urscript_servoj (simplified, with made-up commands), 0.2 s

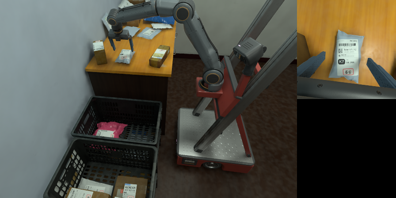R joints 9 27 78 -19 74 88, 760 -183 849, 0 -32 -95, -100 3 -1, 128. Torso joints 336. Camera 377 977 1495, 13 -71 -70, -99 -15 -3
servoj([0.1499, 0.4653, 1.3602, -0.3372, 1.2840, 1.5398])
rq_move(0)
set_torso([0.336])

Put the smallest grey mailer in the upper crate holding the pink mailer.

servoj([0.1580, 0.4739, 1.4295, -0.3462, 1.2089, 1.5587])
